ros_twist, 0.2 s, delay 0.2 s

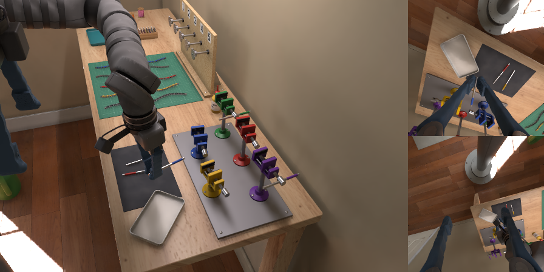R 327 -94 364, 0 0 -100, -14 99 0, 124. L 496 60 102, 8 5 -100, -51 86 0, 4. Camera 540 -472 677, 10 74 -66, 99 -10 4

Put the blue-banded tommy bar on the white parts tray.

right_twist: {linear: {x: 0.000, y: 0.000, z: 0.000}, angular: {x: 0.00, y: 0.00, z: 0.00}}
right_gripper: {position: 0.124}
left_twist: {linear: {x: 0.010, y: -0.136, z: -0.058}, angular: {x: 0.00, y: 0.05, z: 0.70}}
left_gripper: {position: 0.000}
